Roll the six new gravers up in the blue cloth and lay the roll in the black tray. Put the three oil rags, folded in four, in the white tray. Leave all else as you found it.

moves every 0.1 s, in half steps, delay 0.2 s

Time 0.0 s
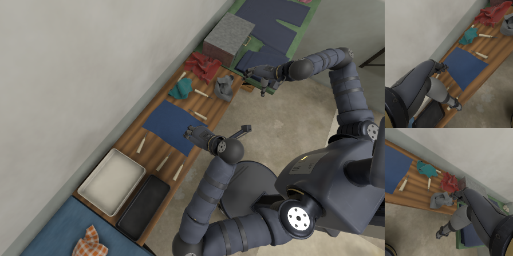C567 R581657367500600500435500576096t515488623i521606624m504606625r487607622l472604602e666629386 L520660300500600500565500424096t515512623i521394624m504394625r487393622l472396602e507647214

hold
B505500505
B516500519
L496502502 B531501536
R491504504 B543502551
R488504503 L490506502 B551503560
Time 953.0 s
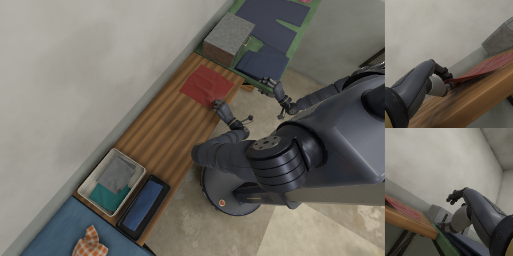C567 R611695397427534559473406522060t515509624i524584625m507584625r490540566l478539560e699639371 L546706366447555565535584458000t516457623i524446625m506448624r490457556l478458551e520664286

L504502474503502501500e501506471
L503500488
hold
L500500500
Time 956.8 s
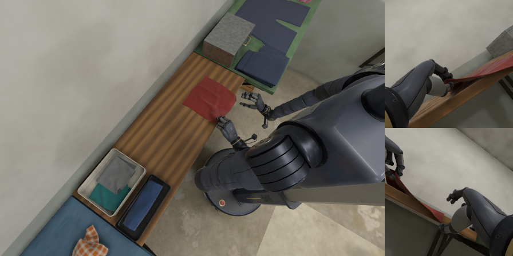C567 R588715384408518534483402506067t515506624i524588625m507588625r490540566l478539560e669662365 L549707346445547569530588464000t516457623i524446625m506448624r490457556l478458551e525669264

R497502499
hold
hold
hold
hold
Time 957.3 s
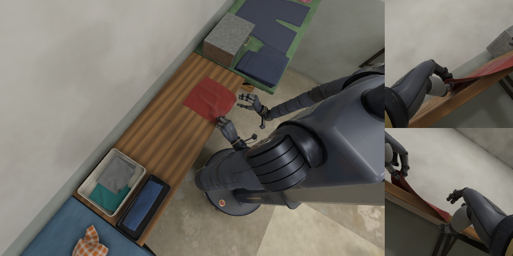C567 R586717383407517533484401505067t515506624i524588625m507588625r490540566l478539560e667662364 L549707346445547569530588464000t516457623i524446625m506448624r490457556l478458551e525669264

hold
R501502497
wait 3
R493498503
R487498506
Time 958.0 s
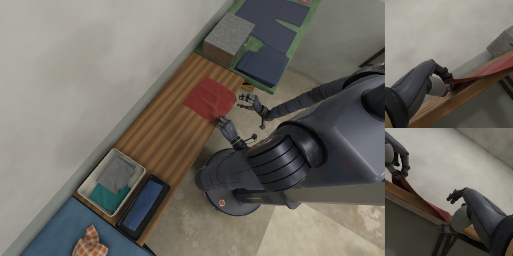C567 R586717383407517533484401505067t515506624i524588625m507588625r490540566l478539560e667663364 L550707346445547569530588464000t516457623i524446625m506448624r490457556l478458551e525669264

R482500508
R479500507
R479498507
R480498509
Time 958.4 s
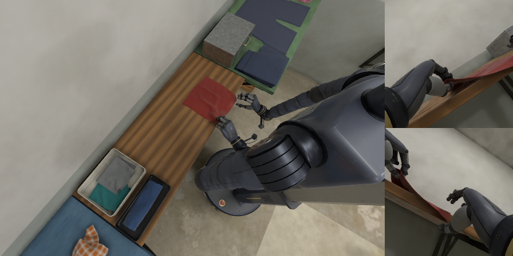C567 R583717384407517533484401505067t515506624i524588625m507588625r490540566l478539560e664663364 L550707346445547569530588464000t516457623i524446625m506448624r490457556l478458551e525669264

R481498511
R481496511
R485492506
R493490503t501501500i500499500m499500500
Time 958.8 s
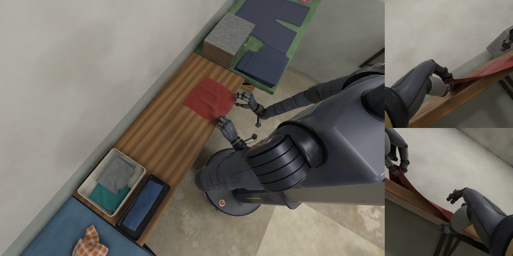C567 R578716386407517533484401505067t515506624i524588625m507588625r490540566l478539560e661663365 L550707346445547569530588464000t516457623i524446625m506448624r490457556l478458551e525669264

R500488500t501506500i499496500m499497500r500500499l500500499e511490515
R503486497t500504500r500500501e515488515
R506486498t500505500r500499500
R506490498t500508500i500495500m500495500r500500498l501501498
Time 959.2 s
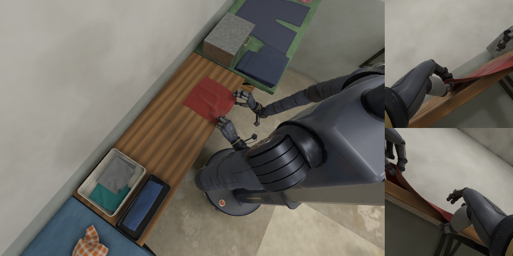C567 R577714386407517533484402505062t515509624i524586625m506586625r490540565l478539560e663662367 L550707346445547569530588464000t516457623i524446625m506448624r490457556l478458551e525669264

R504492498t500509499i500495500r500500497l501501497
R504490498t500502500i500497500m500497500r500500501l500500501
R502490499t500501500i500498500m500498500r500500502
R501492497t500507500i500495500m500495499r500501500l500500501
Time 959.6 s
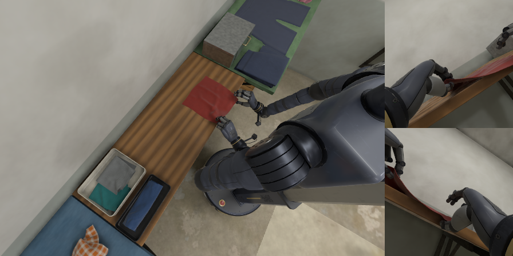C567 R578712386407517533484402505049t515517624i523580625m506581625r490540564l479540557e666660368 L549707346445547569530588464000t516457623i524446625m506448624r490457556l478458551e525669264

R504494498t500502500m500495500r500500501l500500501
R506496498t500503500i500495500m500495500
R506496498t500501500i500496500m500496500
R503496497i500499500m500499500
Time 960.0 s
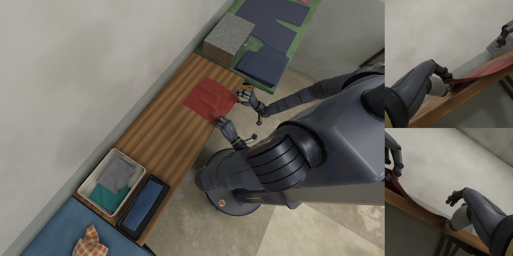C567 R579710386407517533484402505041t515520624i523576625m506576625r490540566l478539559e668660369 L549707346445547569530588464000t516457623i524446625m506448624r490457556l478458551e525669264

Rt500509498i500496499m500497499r500501498l501500498
Rt500502500i500499500m500499500r500500499l501500500
Rt500508499i500495500m500495499r500500498l501500498
Rt500499501i500501501m500500501r500500501l500500501
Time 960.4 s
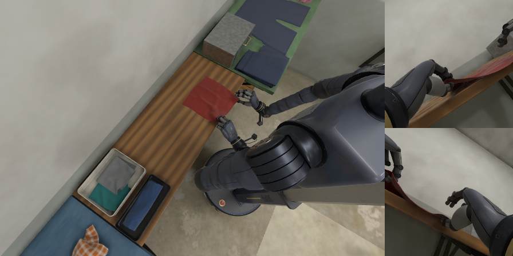C567 R579710385407517533484402505033t515525623i523572625m506573624r490540565l479539559e668659369 L550707346445547569530588464000t516457623i524446625m506448624r490457556l478458551e525669264

Rt500496501
hold
hold
hold
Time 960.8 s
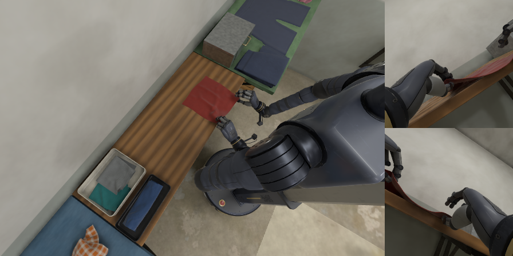C567 R579710385407517533484401505033t515524624i523572626m506572625r490540566l479539560e668659369 L550707346445547569530588464000t516457623i524446625m506448624r490457556l478458551e525669264

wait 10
Rt500502500i500497500m500497500
R501502502499500498500t500505499m500498499
Rt500504500i500496500m500497500
R503504501t500504499i500498499
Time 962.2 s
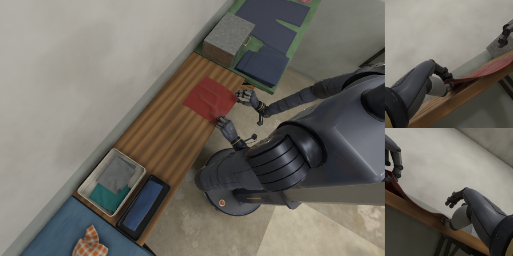C567 R579710385407518533483402506032t515524624i523570626m506571625r490540566l479539560e669659369 L549707346445547569530588464000t516457623i524446625m506448624r490457556l478458551e525669264

R502504499499500498500t501509498i500495499m500495499r500500498l500500498
R500504500t500503500i500495500m501495500r500499500l501500500
R500504500i500497500r500500501
R500504500499500498500t499499502i500497501m500496501r500500501l500500501
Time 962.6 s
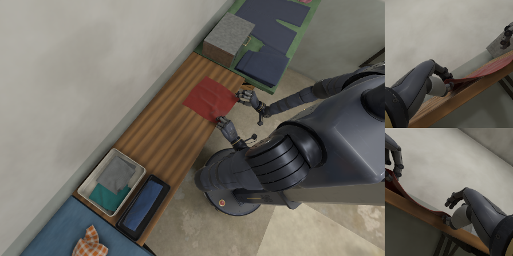C567 R580711386407519533482402506020t516531623i523565625m506566625r490540565l479539559e669659369 L550707346445547569530588464000t516457623i524446625m506448624r490457556l478458551e525669264

R502504499t499502501i500496500m500495500
R502506499t500504500i500495500m500495500
R500506500499500498500t500506500i500494500m500495500
R500504500t500506500i500495500m500495500
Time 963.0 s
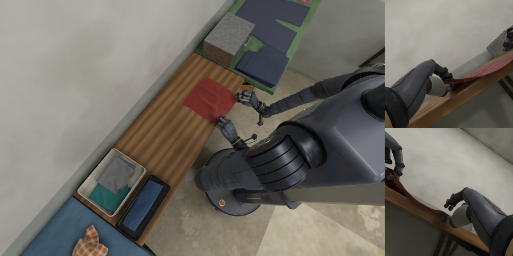C567 R580712385408520532481402506013t515532625i523560625m507560625r490540566l478539560e668660369 L550707346445547569530588464000t516457623i524446625m506448624r490457556l478458551e525669264

R500504500i500495500m500495500
Rt500505500i500494500m500495500
Rt500505500i500495500m500495500
Rt500506500i500494500m500494500
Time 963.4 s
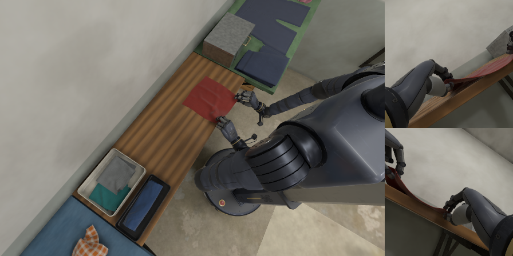C567 R580713386408521532481402507003t515537625i523555626m506555626r490540566l478539560e668660368 L550707346445547569530588464000t516457623i524446625m506448624r490457556l478458551e525669264

Rt500506500i500494499m500494500
Rt500507499m500494499
Rt500507498m499496498
Rt501516494i498492497m499491495r500500498l500500498
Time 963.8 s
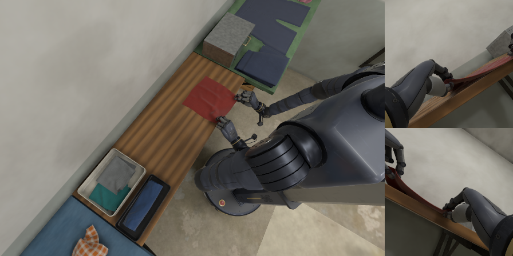C567 R580713385408521532481402507000t515539626i524550626m507552627r490540566l478539560e668660368 L550707346445547569530588464000t516457623i524446625m506448624r490457556l478458551e525669264

Rt502524490i496489495m498488493r500500497l501500497
Rt503526489i495488495m498487492r500500497
Rr500500497l501501497
Rm498487493r500500497
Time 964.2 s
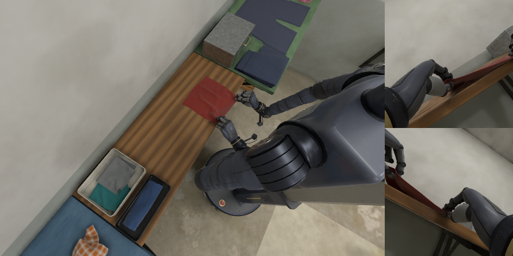C567 R580713385408521532481402507000t514541625i524549625m507551626r490540564l479539557e668660368 L550707346445547569530588464000t516457623i524446625m506448624r490457556l478458551e525669264

Rr500500497l500500498
Rr500500497l500500498
Rm496488493l500500498
Rr500501497l500501498
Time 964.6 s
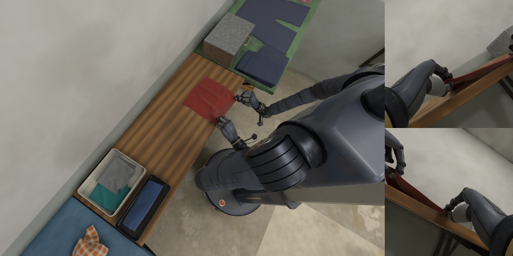C567 R580713385408521532481402507000t514541625i521549625m509550626r490540560l479540554e668660368 L550707346445547569530588464000t516457623i524446625m506448624r490457556l478458551e525669264

Rl500501498
hold
Rr499501499l500501499 Le509502481
Rl500501499 Le522504460
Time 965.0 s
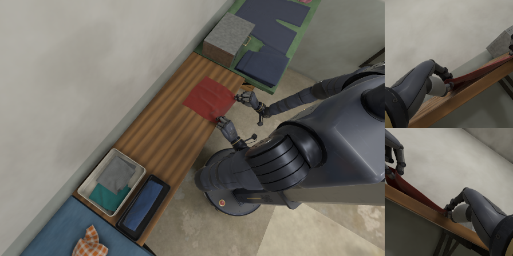C567 R580713385408521532481402507000t514541625i521549625m508550626r490541557l478541552e668660368 L550707346445547569530588464000t516457623i524446625m506448624r490457556l478458551e525669264

Le530506452
Rr500501499 Le534504453
Le536504456
Rr500502499 Le538502457
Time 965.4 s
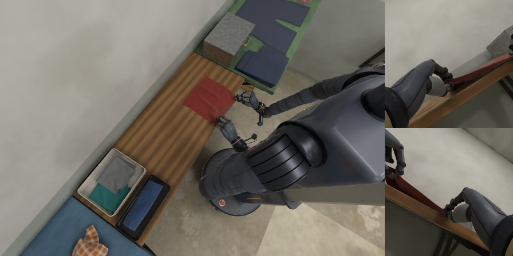C567 R580713385408521532481402507000t514541625i521549625m508550626r490542557l478542551e668660368 L549707346445547569530588464000t516457623i524446625m506448624r490457556l478458551e531670255

Le542502460
R498486501499500498500 L500488500e534498462
R494466502498502496500 L496472500497500499500e513494468
R488448503498504496500 L494458501497500497500e493492475
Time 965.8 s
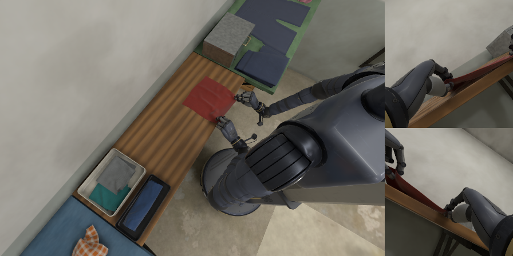C567 R580712385408521532480402507000t514541625i521549625m508550626r490543556l478542551e669659369 L549706346445547569530588463000t516457623i524446625m506448624r490457556l478458551e539670246

R484438503498504496500 L490450502497500497500
R484436503498506496500 L486446504497502497500
R484440503498506496500 L485446504497502497500
R483444501498504496500e522474517 L480448504497502497500
